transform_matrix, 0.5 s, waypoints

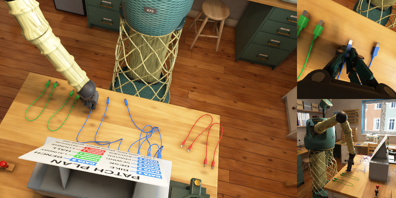R 541 -203 22, -19 -2 -98, -10 99 0, 11. Base. Camera 1090 76 1146, -50 1 -86, -19 98 12
matrix: -0.976 -0.103 -0.193 0.541 -0.101 0.995 -0.023 -0.203 0.194 -0.003 -0.981 0.022; gripper: 0.011
base: 0.000 0.000 0.000

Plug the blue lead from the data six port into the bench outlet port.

matrix: -0.939 -0.309 -0.152 0.560 -0.286 0.946 -0.153 -0.195 0.191 -0.100 -0.976 0.068; gripper: 0.006
